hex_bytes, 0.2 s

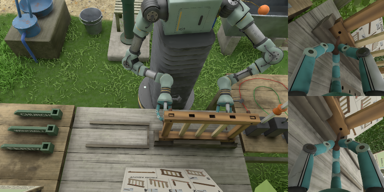R 145 1041 466, -9 27 -96, -87 -49 -6, 11, tips 0 -12 146, 13 7 146, -11 7 146. L 505 1040 460, -12 26 -96, -7 -97 -25, 11, tips 0 13 146, 11 -6 146, -12 -7 146. Base. Camera 1849, 2 86 51, 100 -3 0

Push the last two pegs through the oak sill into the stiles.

8197F98307FF80B819FFF80080080080080080080080080081B80E837800800800FFF800800800800800800800800800800800800
